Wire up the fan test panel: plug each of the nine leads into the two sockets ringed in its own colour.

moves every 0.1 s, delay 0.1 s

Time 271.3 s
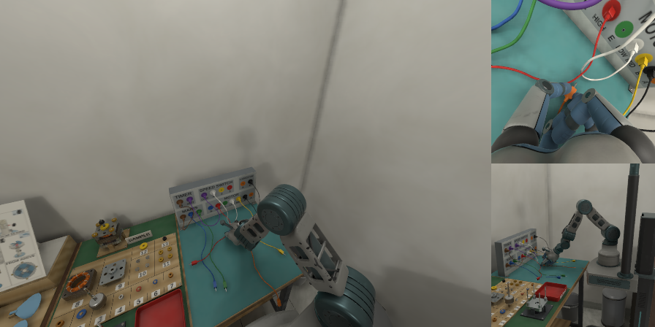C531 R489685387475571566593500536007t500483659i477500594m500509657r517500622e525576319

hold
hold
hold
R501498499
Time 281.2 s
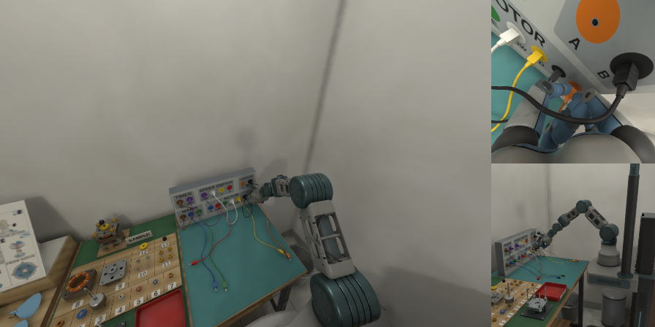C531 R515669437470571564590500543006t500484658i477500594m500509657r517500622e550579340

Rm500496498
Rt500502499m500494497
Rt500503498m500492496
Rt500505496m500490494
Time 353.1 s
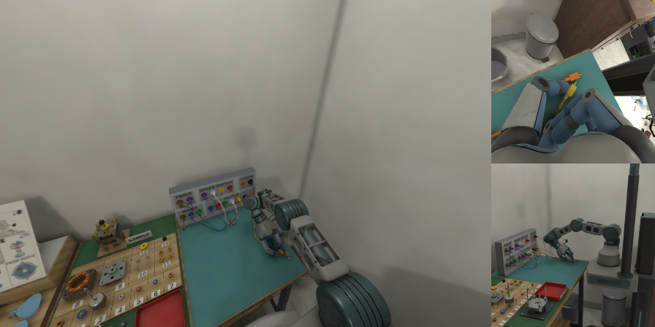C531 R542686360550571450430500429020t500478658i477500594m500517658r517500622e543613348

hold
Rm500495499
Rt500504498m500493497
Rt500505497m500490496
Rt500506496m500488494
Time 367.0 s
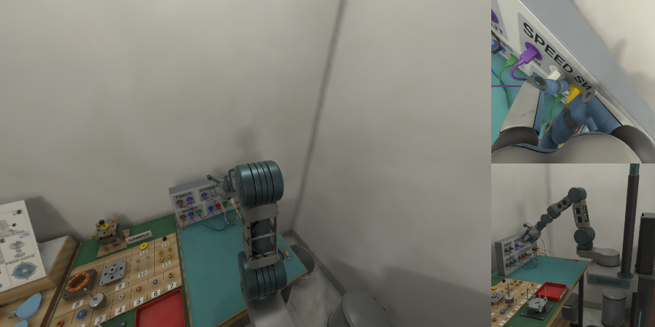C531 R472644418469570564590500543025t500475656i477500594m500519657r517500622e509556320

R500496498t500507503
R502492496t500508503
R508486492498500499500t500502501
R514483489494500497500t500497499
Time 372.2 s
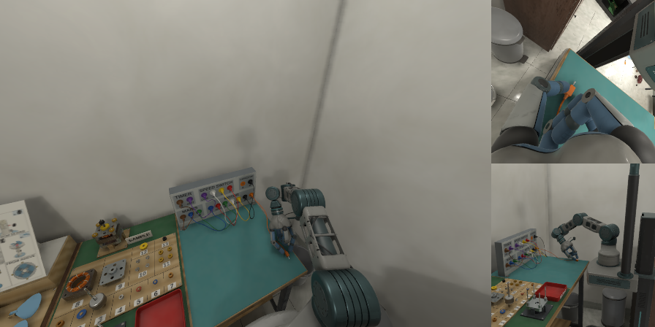C531 R550684359518571432403500475021t500478658i477500594m500518658r517500622e558605354

hold
hold
hold
hold
Rt500506500m500490499
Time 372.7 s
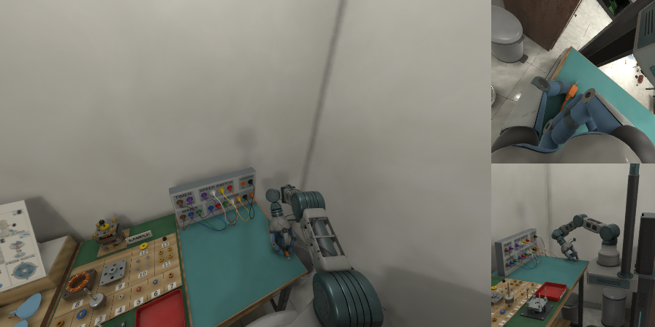C531 R550686359518571432403500475021t500478658i477500594m500518658r517500622e559607354

hold
Rm500491499
Rm500495498
Rt500504498m500492496
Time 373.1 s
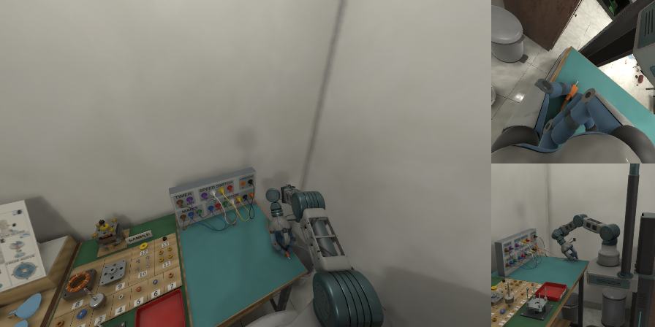C531 R550686359518571432403500475009t500482658i477500594m500511658r517500622e559607354

Rt500505498m500490494
Rt500507497m500489493
Rt500508496m500488493
Rt500509495m500487492
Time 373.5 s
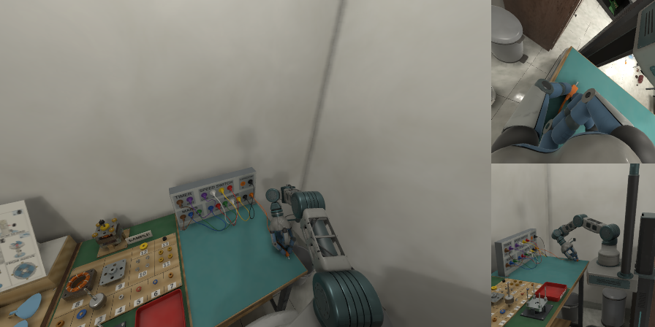C531 R550686359518571432403500475007t500483658i477500594m500509657r517500622e559607354

Rt500510494m500486492
hold
hold
hold
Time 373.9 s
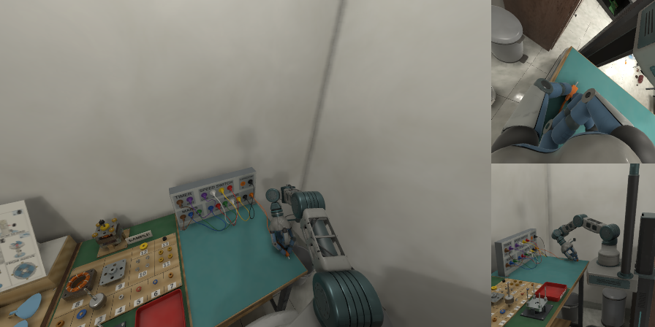C531 R550686359518571432403500475007t500483657i477500594m500509657r517500622e559607354

R500496500
R500492500500501499500
R499485502500502500500
R498481504501505500500
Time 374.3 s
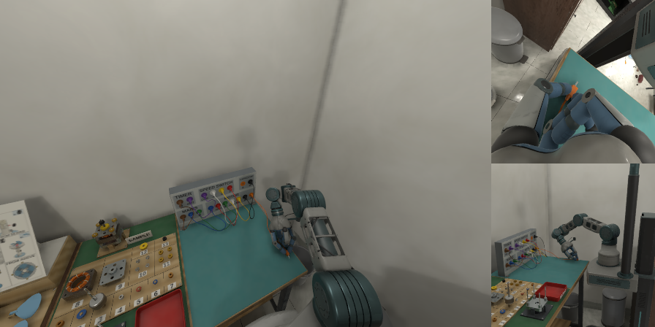C531 R550684359518571432403500476007t500483657i477500594m500509657r517500622e559606354

R494477509503510501500
R491477514504516501500
R488478519505522500500
R486481522506527500500
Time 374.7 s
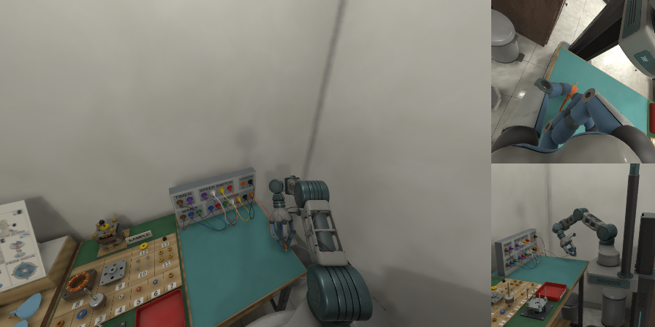C531 R547675364505574433400500493007t500483657i477500594m500509657r517500622e559595354

R485483522507530499500
R486484520506530499500
R487485518503530499500
R488485517502531500500
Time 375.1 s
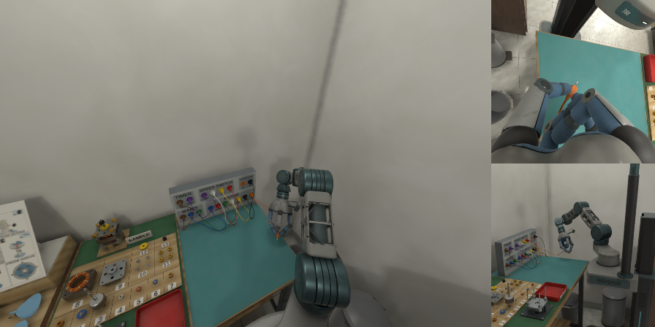C531 R540668373480580443406500534007t500483657i477500594m500509657r517500622e560583354

R489486515501531500500
R490486514501531500500
R490486513500531500500
R490486513500531500500
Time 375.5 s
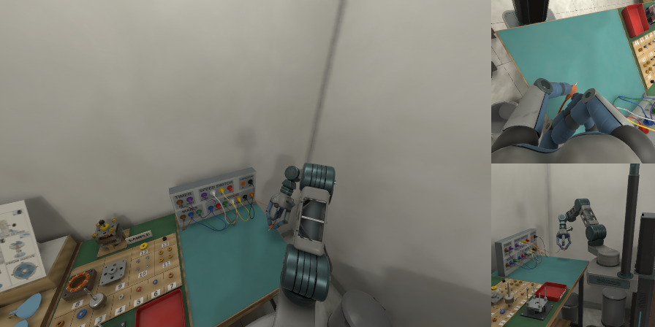C531 R534662379458581459430500571007t500483657i477500594m500509657r517500622e559577352

R490485512499530501500
R490485511499530502500
R490484510499531503500e502482476
R490483508500531503500e500480472
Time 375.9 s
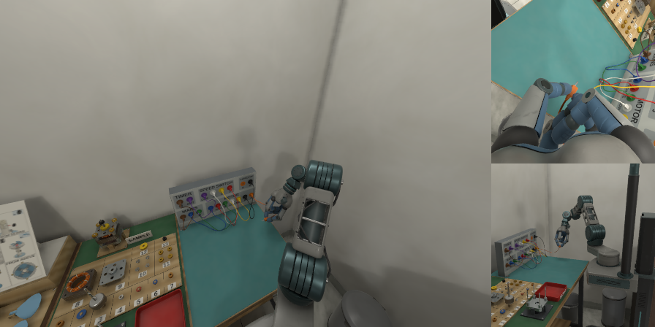C531 R530656385443580480467501594007t500483657i477500594m500509657r517500622e560571345

R491483508500530504500
R490484509500530504500
R488485511501531503500
R488485511501531503500
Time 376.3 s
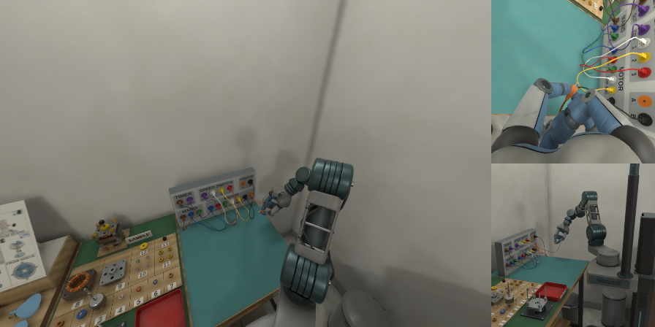C531 R525649390436577507511500599007t500483657i477500594m500509657r517500622e558563334

R487486513501530503500
R487488516501530503500
R486489517502530503500
R485489518502530502500
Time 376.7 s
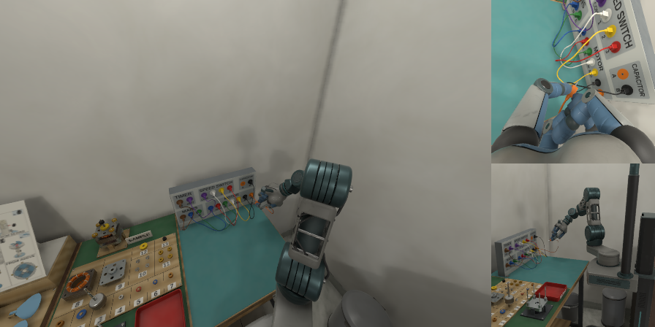C531 R520643396442574535552500585007t500483657i477500594m500509657r517500622e548557321

R484490521502528502500
R483492525502525501500
R483496529502520500500
R482499532501516500500
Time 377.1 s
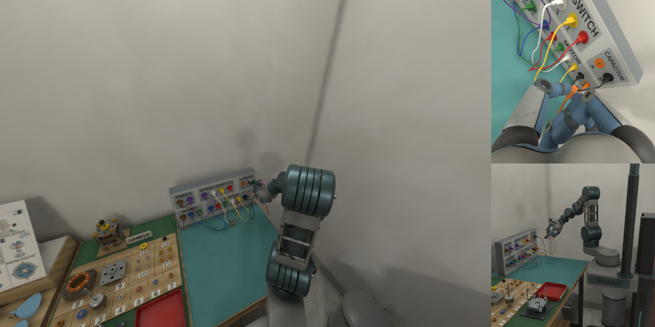C531 R514639407458571556581500559007t500483657i477500594m500509657r517500622e535555313

R483502533500512500500
R484505532500508499500
R487506528500504499500
R489507522500502500500
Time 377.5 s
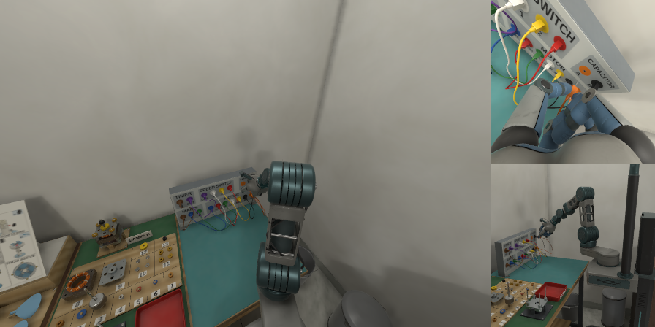C531 R508641420467571562589500546007t500483657i477500594m500509657r517500622e527556319

R493506515
R496504509
R498502504
hold
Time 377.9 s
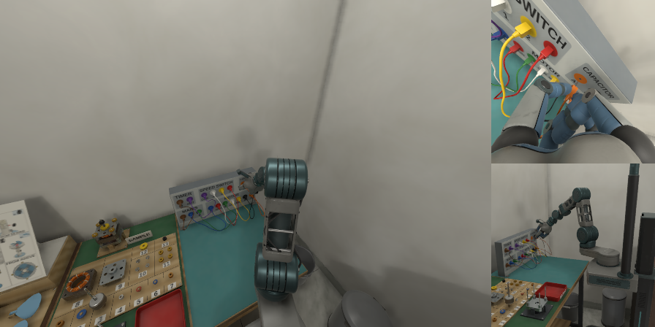C531 R505643426468571562589501545007t500483657i477500594m500509657r517500622e526557325

hold
hold
R498500503
R497500506500501499500
R496501507
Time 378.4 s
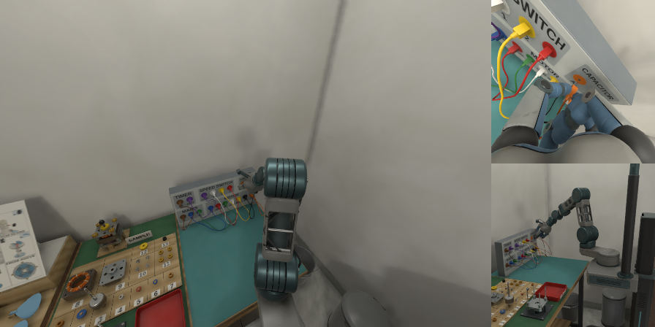C531 R505643427468571563589500545007t500483657i477500594m500509657r517500622e526557326

R497500505
R499499503
hold
hold
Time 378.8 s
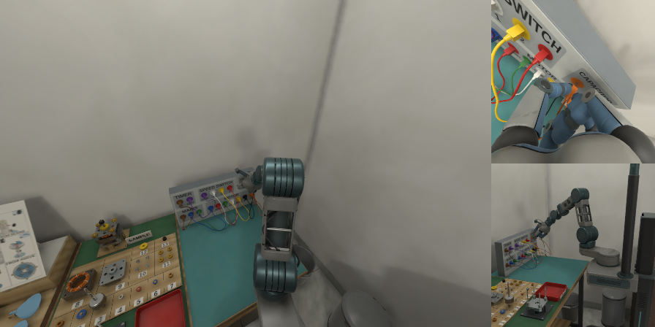C531 R504643428469571563590500544007t500483657i477500594m500509657r517500622e524558328

hold
hold
R498502504
R496502508
